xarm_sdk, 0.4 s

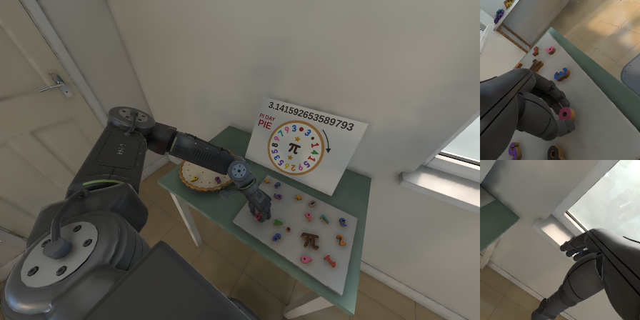R 522 -318 328, 0 0 -100, 100 0 0, 81, tips 13 -10 103, 18 89 104, 3 90 105, -11 90 102, -24 88 86. L 394 159 38, 1 0 -100, 2 100 0, 15, tips 13 -25 105, 20 -53 105, 6 -53 105, -9 -34 52, -18 -33 47. Base. Camera 122 46 585, 59 41 -69, 57 -82 0
right.set_servo_cartesian([521.9, -318.3, 327.9, -179.9, 0.0, 90.0])
right.set_gripper_position(850)
right.move_thumb(12.5, -10.4, 103.3)
right.move_index(17.7, 89.0, 104.3)
right.move_middle(3.3, 89.6, 105.3)
right.move_ring(-10.5, 89.9, 102.2)
right.move_little(-23.7, 87.8, 85.8)
left.set_servo_cartesian([393.5, 158.5, 37.6, 179.8, 0.3, 178.6])
left.set_gripper_position(159)
left.move_thumb(12.8, -25.2, 104.6)
left.move_index(20.1, -53.1, 105.1)
left.move_middle(5.7, -52.5, 105.4)
left.move_ring(-8.5, -33.7, 52.3)
left.move_little(-18.1, -33.0, 47.2)
base.move(0.0, 0.0, 0.0)

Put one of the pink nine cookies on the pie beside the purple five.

right.set_servo_cartesian([521.4, -318.1, 328.0, -179.9, 0.1, 90.0])
left.set_servo_cartesian([395.8, 248.3, 81.1, 180.0, 0.0, 189.6])
left.set_gripper_position(6)
left.move_thumb(13.4, -30.6, 102.9)
left.move_index(19.8, -50.8, 104.5)
left.move_middle(5.5, -49.6, 103.7)
left.move_ring(-8.5, -34.7, 50.8)
left.move_little(-18.0, -33.7, 46.4)
base.move(-0.1, 0.1, 0.0)
